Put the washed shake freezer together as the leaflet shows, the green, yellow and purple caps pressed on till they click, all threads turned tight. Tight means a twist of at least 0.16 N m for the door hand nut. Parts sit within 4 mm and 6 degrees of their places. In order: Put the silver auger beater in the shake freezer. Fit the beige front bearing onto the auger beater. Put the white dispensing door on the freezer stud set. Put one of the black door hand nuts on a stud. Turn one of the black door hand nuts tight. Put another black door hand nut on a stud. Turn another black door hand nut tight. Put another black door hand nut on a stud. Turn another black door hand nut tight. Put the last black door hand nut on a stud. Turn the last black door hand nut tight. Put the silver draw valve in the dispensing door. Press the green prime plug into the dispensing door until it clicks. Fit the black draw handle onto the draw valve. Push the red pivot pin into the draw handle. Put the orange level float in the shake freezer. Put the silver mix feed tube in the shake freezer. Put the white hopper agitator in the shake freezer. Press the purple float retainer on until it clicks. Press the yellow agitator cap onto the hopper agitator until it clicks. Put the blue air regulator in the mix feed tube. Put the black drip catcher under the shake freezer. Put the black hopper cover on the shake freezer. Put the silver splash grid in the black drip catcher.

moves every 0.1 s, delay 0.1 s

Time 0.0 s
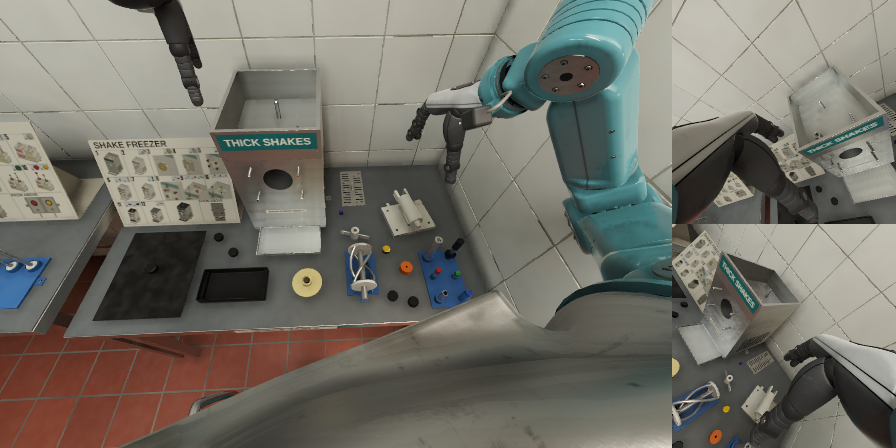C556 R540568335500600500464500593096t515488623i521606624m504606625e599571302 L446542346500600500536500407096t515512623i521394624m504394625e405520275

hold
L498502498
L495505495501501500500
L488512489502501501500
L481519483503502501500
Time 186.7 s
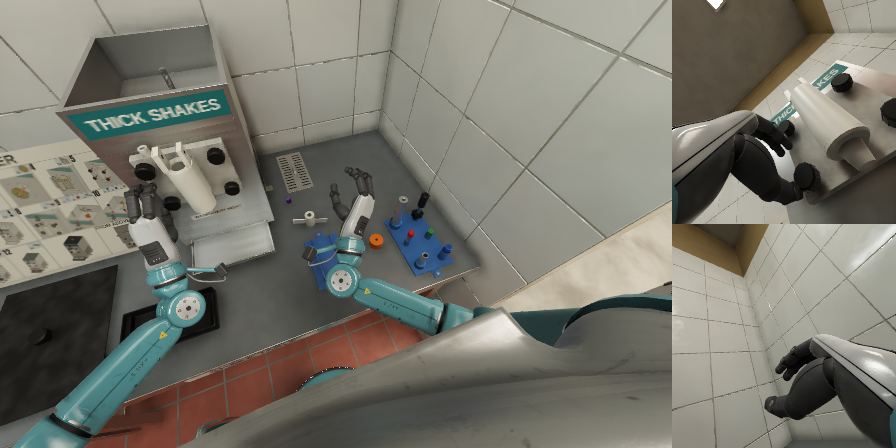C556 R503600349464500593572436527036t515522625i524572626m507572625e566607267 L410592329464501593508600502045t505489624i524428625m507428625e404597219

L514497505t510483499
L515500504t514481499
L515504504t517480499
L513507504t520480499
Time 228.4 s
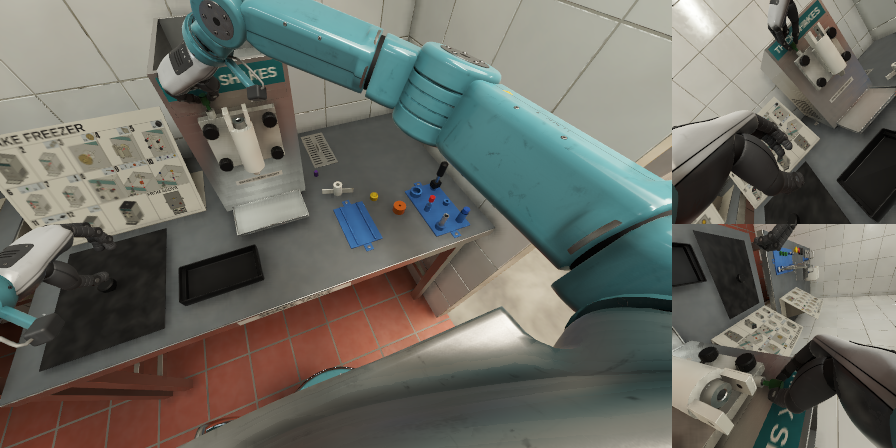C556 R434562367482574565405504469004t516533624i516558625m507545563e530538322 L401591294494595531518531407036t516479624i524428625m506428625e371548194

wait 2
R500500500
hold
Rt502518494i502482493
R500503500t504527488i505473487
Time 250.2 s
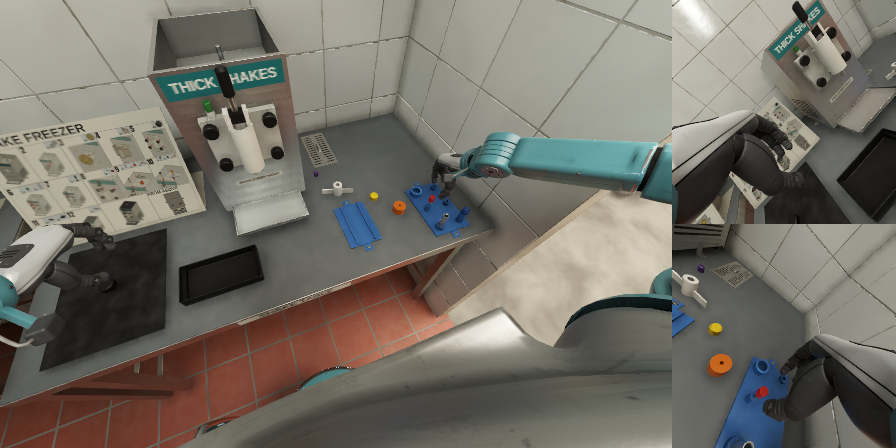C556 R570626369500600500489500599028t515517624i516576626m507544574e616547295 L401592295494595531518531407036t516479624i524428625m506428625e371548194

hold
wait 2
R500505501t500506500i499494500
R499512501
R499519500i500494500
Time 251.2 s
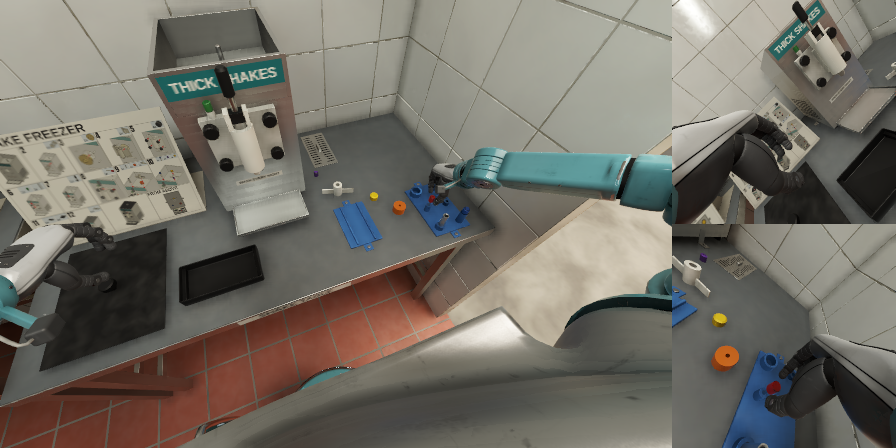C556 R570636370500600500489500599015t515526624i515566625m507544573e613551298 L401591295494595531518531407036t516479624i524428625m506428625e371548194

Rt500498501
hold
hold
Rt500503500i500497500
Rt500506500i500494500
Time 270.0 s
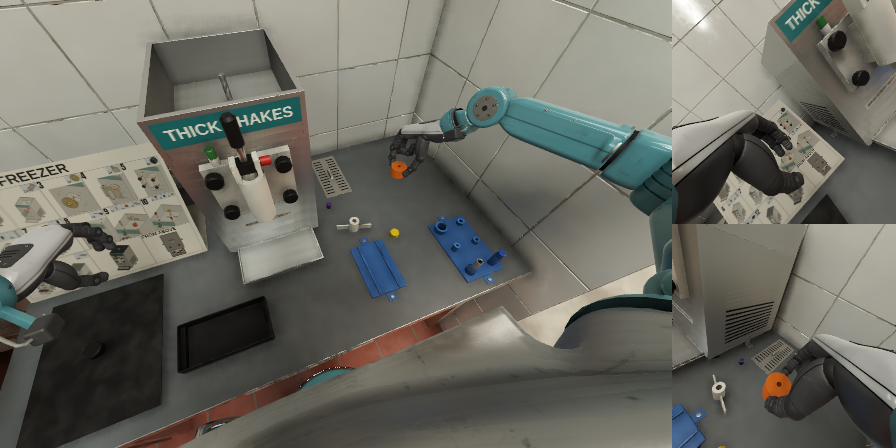C556 R534597366472594480442500581020t515522624i515568625m506545563e610551302 L401591294494595531518531407036t516479624i524428625m506428625e371548194

R475452491
R475452491
R476452492e489487514
R476452492
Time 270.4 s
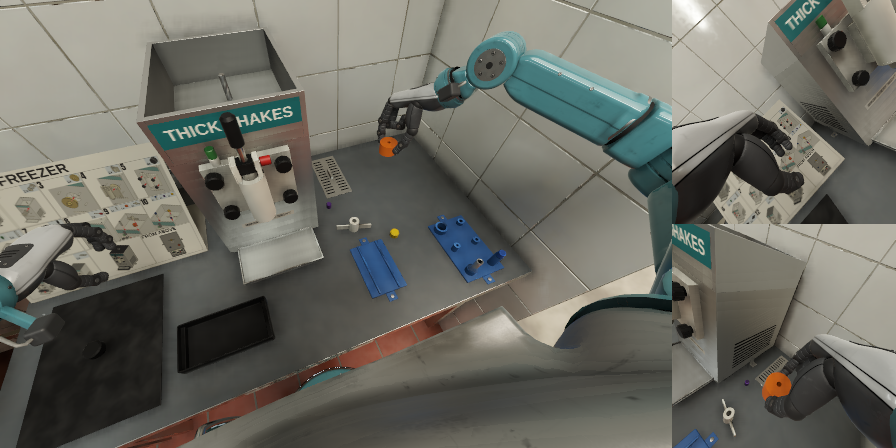C556 R525579362472594480442500581020t515522624i515568625m506545563e606547306 L401591294494595531518531407036t516479624i524428625m506428625e371548194

R475452491
R476452492
R476452492
R476452492
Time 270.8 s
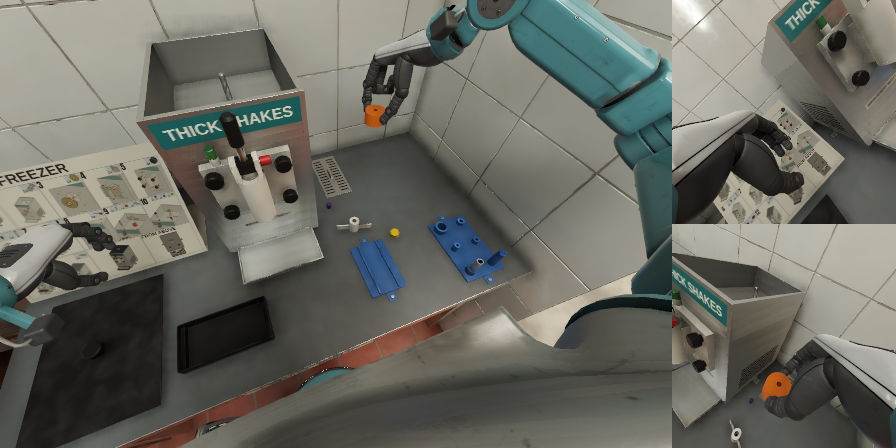C556 R515558359472594480442500581019t515522624i515568625m506545563e598541314 L401591294494595531518531407036t516479624i524428625m506428625e371548194

R475453492
R475453491
R475452491
R473454492e469472512
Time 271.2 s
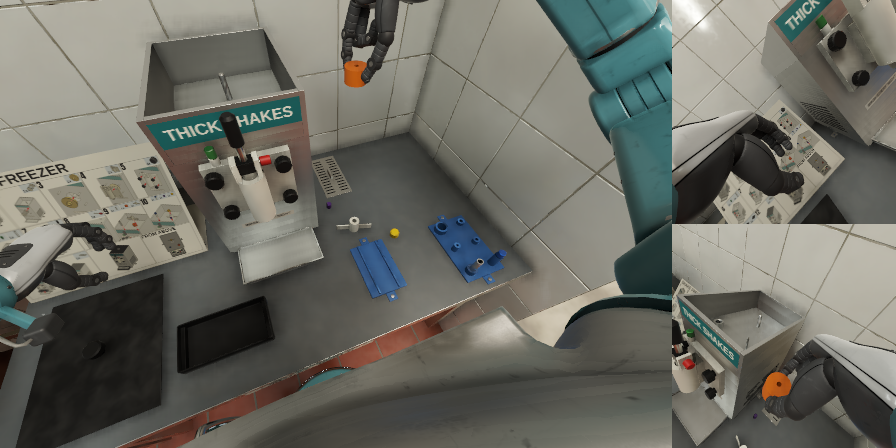C556 R503535354472594480442500581019t515522624i515568625m506545563e586532321 L401591294494595531518531407036t516479624i524428625m506428625e371548194

R469459495e466470510
R461473500
R455490505
R455511511
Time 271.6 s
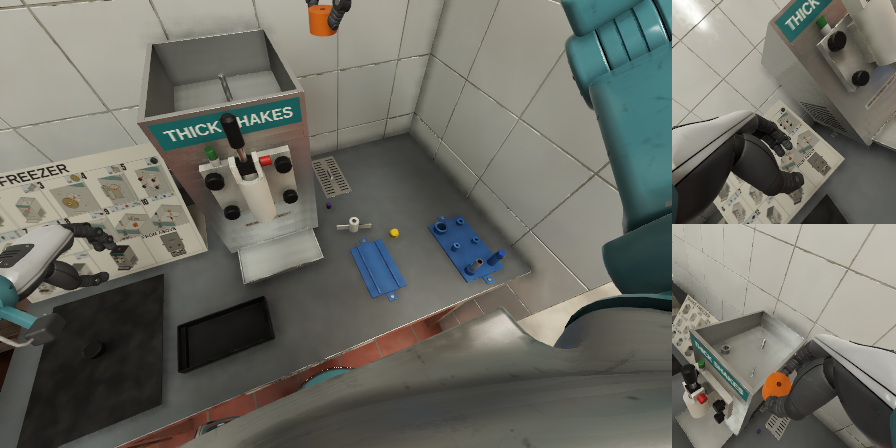C556 R489524354472594480441500581019t515522624i515568625m506545563e569523325 L401592295494595531518531407036t516479624i524428625m506428625e371548194

R460527514
R465537515
R468539515
R474538512
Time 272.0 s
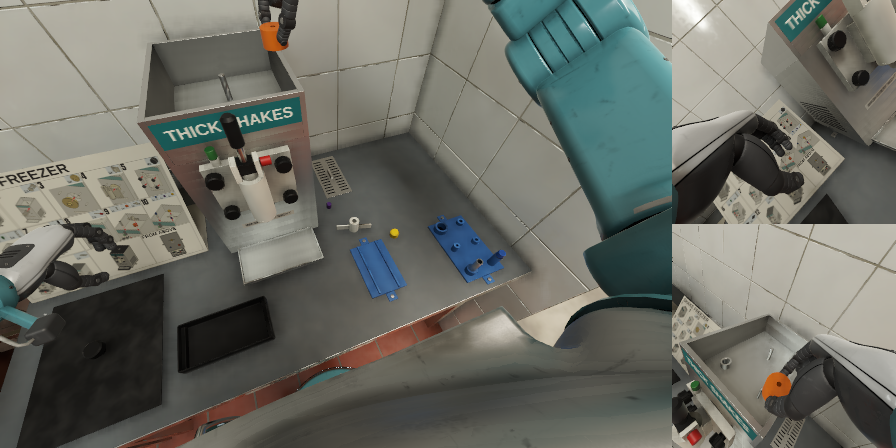C556 R473535359473594480441500581019t515522624i515568625m506545563e558528327 L401592295494595530518531407036t516479624i524428625m506428625e371548194

R482534509t503516497
R491526505
R497517502
R499508500
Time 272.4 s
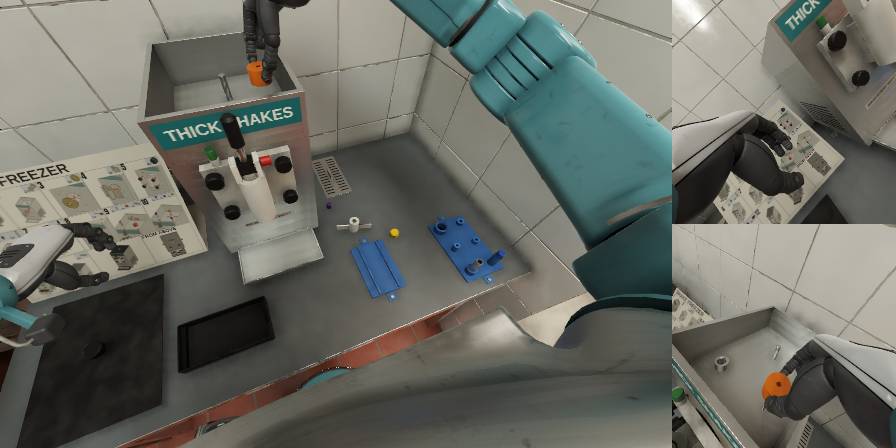C556 R466548362472594480441500581020t516522624i515568625m506545563e555534327 L401592295494595531518531407036t516479624i524428625m506428625e371548194

hold
R500500500t500517496
hold
hold
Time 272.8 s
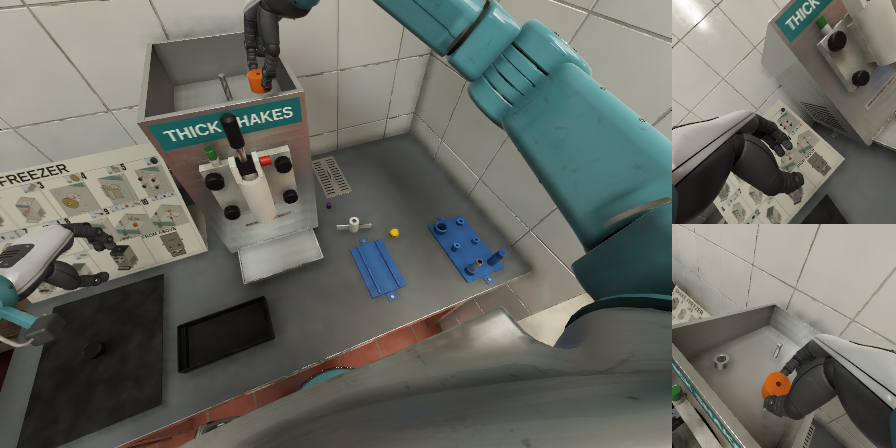C556 R466549362472594480442500581020t516522624i515568625m506545563e555535327 L401592295494595531518531407036t516479624i524428625m506428625e371548194

R500503500
R500506500501500500500
R500509500
R500509500
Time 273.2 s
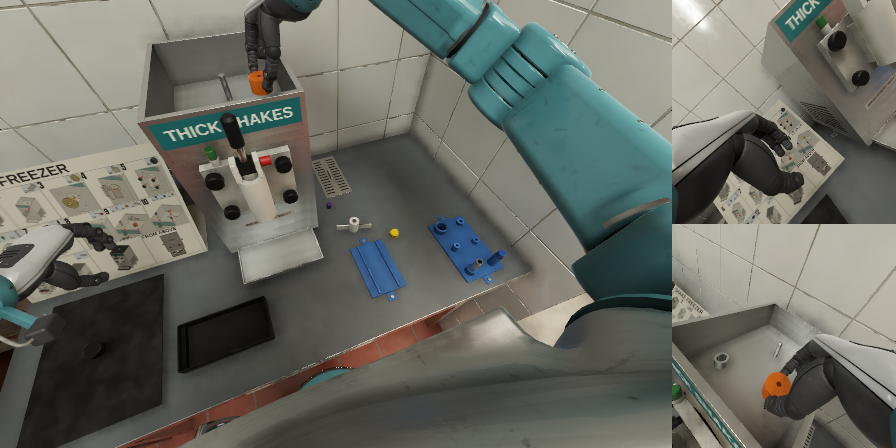C556 R466551363472594481442499581019t516522624i515568625m506545563e556536327 L401592295494595531518531407036t516479624i524428625m506428625e371548194

R500507500
R500506500
R500505500e503500500
R500504500
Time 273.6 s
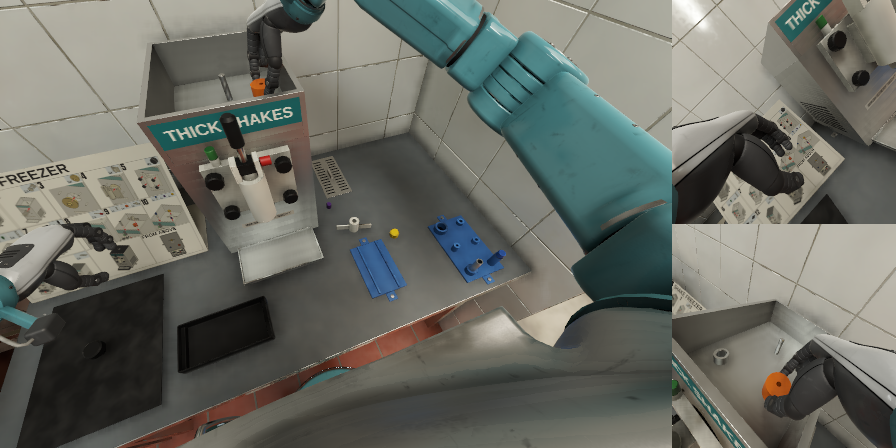C556 R466554363472594481442499581019t516522624i515568625m506545563e556537327 L401592295494595531518531407036t516479624i524428625m506428625e371548194

R500502500
R500501500
hold
hold
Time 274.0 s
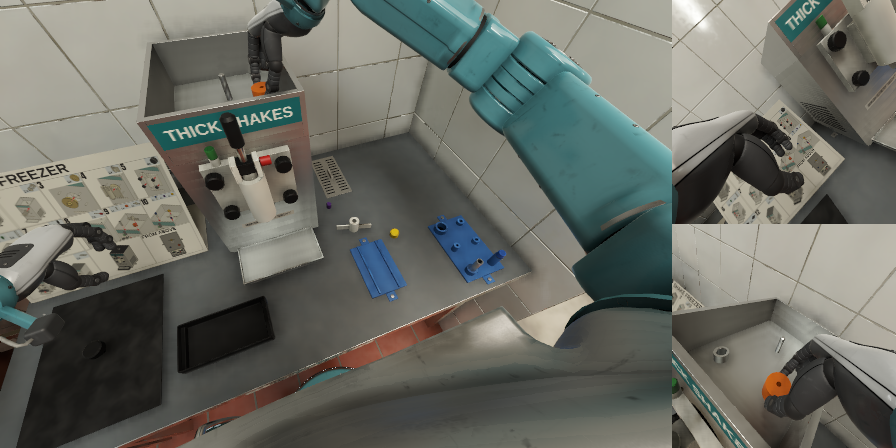C556 R466554363472594481442499581019t516522624i515568625m506545563e557537327 L401591294494595531518531407036t516479624i524428625m506428625e371548194

hold
hold
hold
R500500499
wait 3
R500506500
R500512500
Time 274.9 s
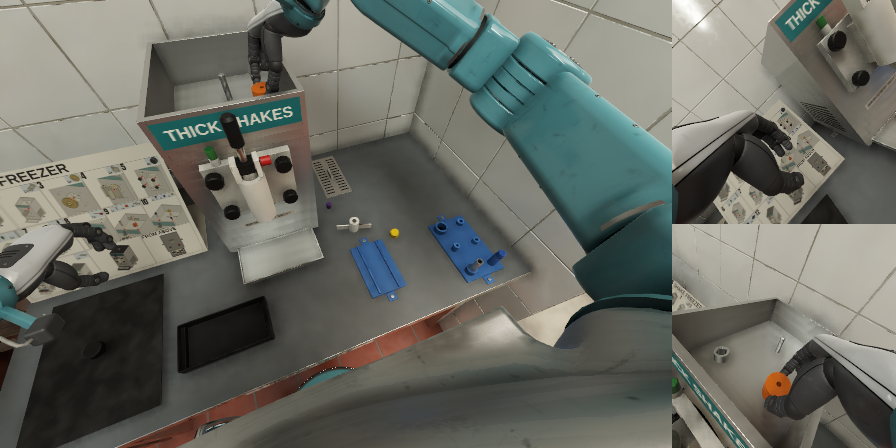C556 R466555362472594481442499581019t516522624i515568625m506545563e557538327 L401591294494595531518531407036t516479624i524428625m506428625e371548194

R500520500
R500524500
R500521500
R500513500
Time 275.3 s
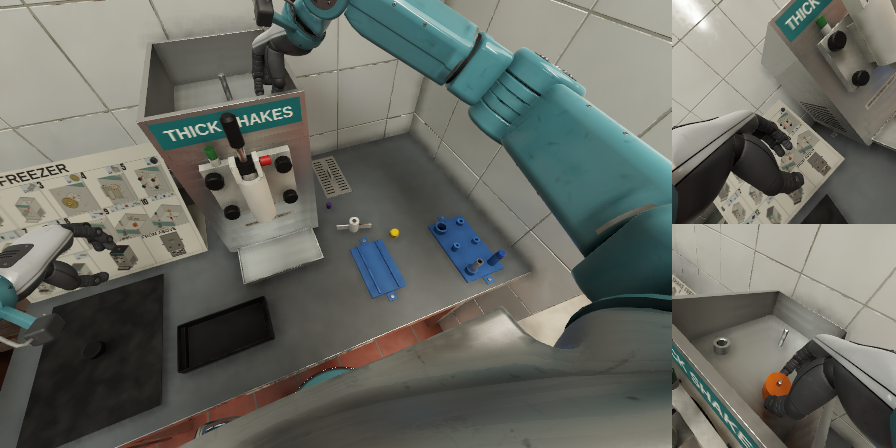C556 R466563362472594481442499581019t515522624i515568625m506545563e558542326 L401591294494595531518531407036t516479624i524428625m506428625e371548194

R500507500
hold
hold
Rt500508498i501491498
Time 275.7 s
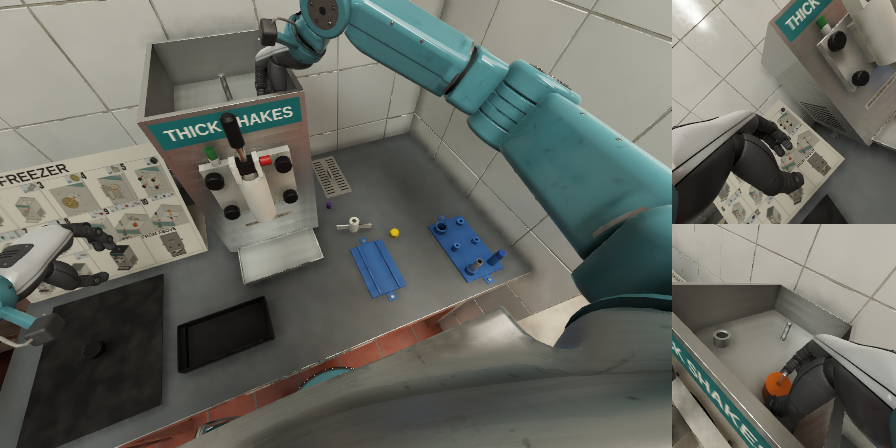C556 R466566362472594481442499581022t515520624i515569626m506545563e559543326 L401591295494595531518531407036t516479624i524428625m506428625e371548194

Rt499500500i500499500
Rt500499500i500501500
Rt500499500i500502500
Rt500498500i500502500
Rt500497500i500503500
Rt500494500i500507500m500499504
Rt500496500m500498507
Rt500499500m500499509
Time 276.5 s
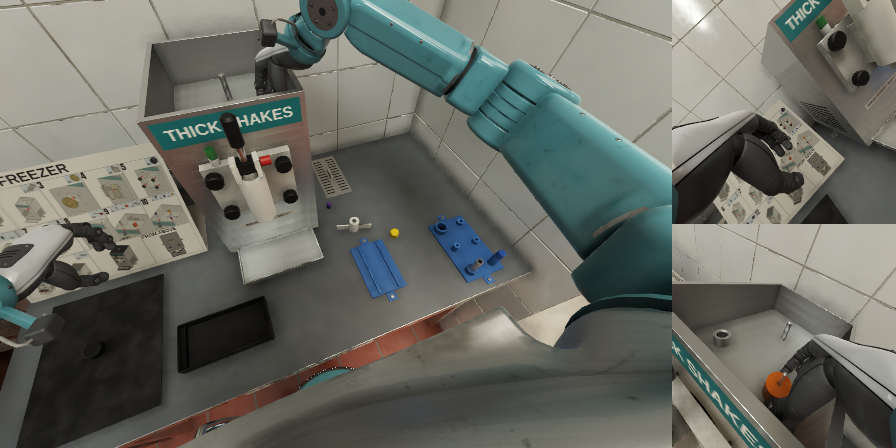C556 R466566362472594481442499581028t515516624i515575626m506544565e559543326 L401591294494595531518531407036t516479624i524428625m506428625e371548194

hold
Rm500501504
Rm500500503
R501496501m500500502
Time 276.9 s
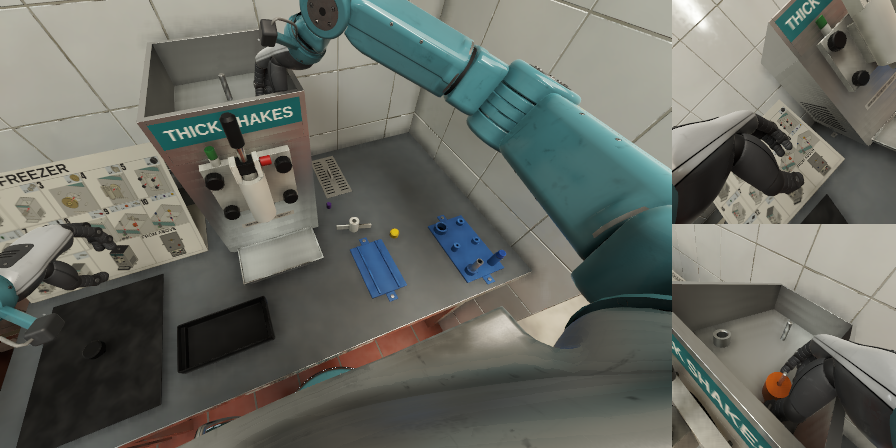C556 R466566362472594481442499581029t515516624i515578626m506543573e559543326 L401591294494595531518531407036t516479624i524428625m506428625e371548194

R502491501
R506482500
R510471498
R512461492500496499500
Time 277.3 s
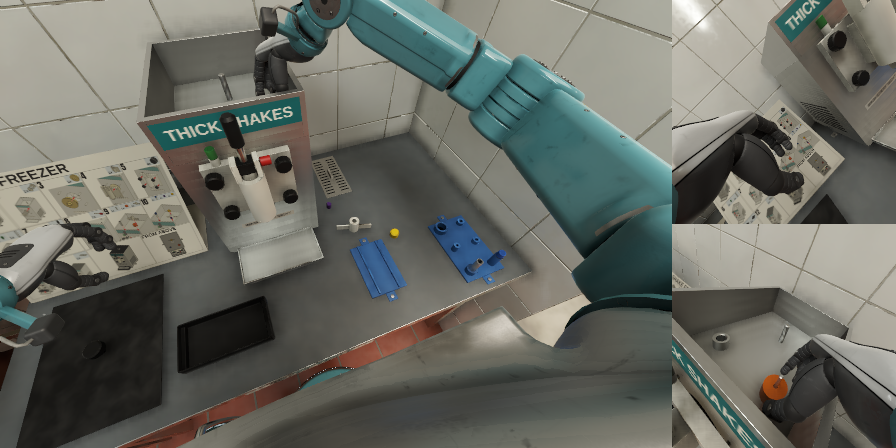C556 R468558362472594481442499581029t515516624i515578626m506543574e560540326 L401591294494595531518531407036t516479624i524428625m506428625e371548194

R513455483500490499500e509476500
R513455476500485500500
R513457474500482500500
R517466474499481500500
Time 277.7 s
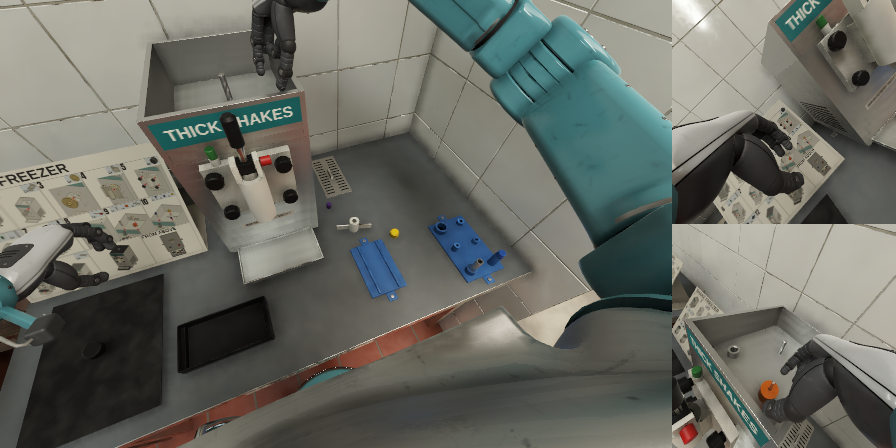C556 R473542355476594477429499571029t515516624i515578626m506543574e563531327 L401591295494595531518531407036t516479624i524428625m506428625e371548194

R524479475499480500500
R533497477499481500500
R540515482499483500500
R543528487499485499500
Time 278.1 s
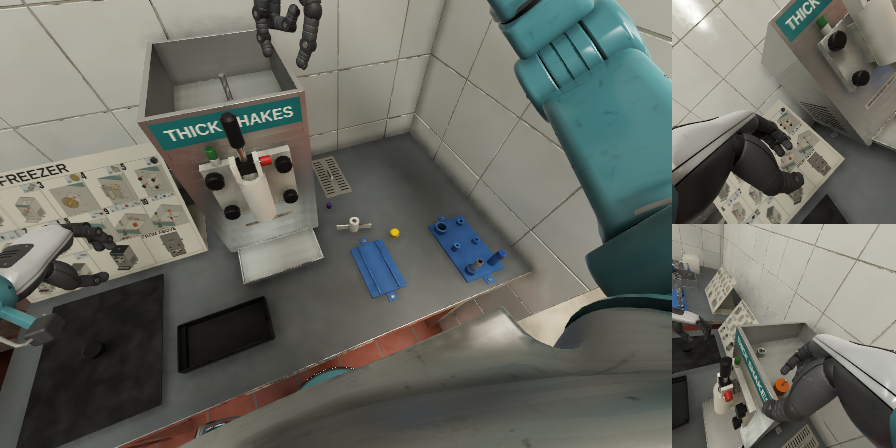C556 R485535344483594471413499549029t515516624i515578626m506543574e572533325 L401591295494595531518531407036t516479624i524428625m506428625e371548194

R543534490499487499500
R542537491500489499500
R542538492500490500500
R542538492499490500500
